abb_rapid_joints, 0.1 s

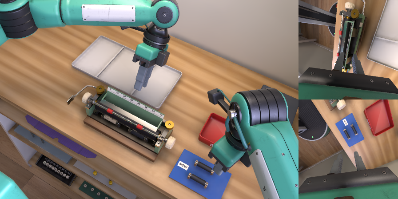R joints 137 77 -126 121 -76 94 -30, 443 -409 195, -1 1 -100, 95 -32 -1, 34. L joints 91 -4 -86 58 114 -106 -23, 564 -117 149, -48 0 -88, 88 1 -48, 24. Torso joints 563. Base. Camera 102 -382 812, 52 27 -81, 51 -86 5
T_ROB_R: MoveAbsJ [137.3,77.0,-125.6,121.1,-76.0,94.3,-29.6], vmax, fine, tool0;
T_ROB_R: g_MoveTo 33.7;
T_ROB_L: MoveAbsJ [90.7,-4.1,-85.9,57.7,114.4,-106.5,-23.0], vmax, fine, tool0;
T_ROB_L: g_MoveTo 24.0;
Set_torso [563.5];
Set_base [0.0,0.0,0.0];

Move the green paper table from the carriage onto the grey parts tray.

T_ROB_R: MoveAbsJ [135.6,75.6,-125.1,120.3,-76.5,92.9,-8.9], vmax, fine, tool0;
T_ROB_L: MoveAbsJ [89.4,-3.9,-86.2,59.4,113.2,-104.9,-22.7], vmax, fine, tool0;
Set_base [0.1,-0.1,0.0];
